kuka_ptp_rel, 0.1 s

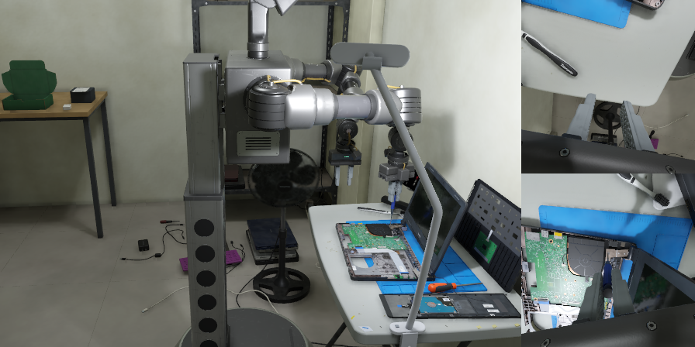R joints 88 -10 -110 71 -71 5 62, 510 43 127, 0 -1 -100, 94 34 -1, 11. L joints 86 31 -114 128 -72 -18 97, 372 216 115, 0 0 -100, -100 -4 0, 33. Torso joints 726. Base. Camera 0 -1473 803, 4 93 -36, 100 -4 1

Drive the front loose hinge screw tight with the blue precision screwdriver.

R: PTP_REL {A1 -0.10, A2 -0.07, A3 -0.08, A4 -0.07, A5 0.04, A6 -0.13, A7 12.25}
R: GRIP(0.3)
L: PTP_REL {A1 -0.14, A2 -0.01, A3 -0.03, A4 -0.12, A5 0.05, A6 -0.13, A7 -0.12}
SET_torso({t1 1.0})
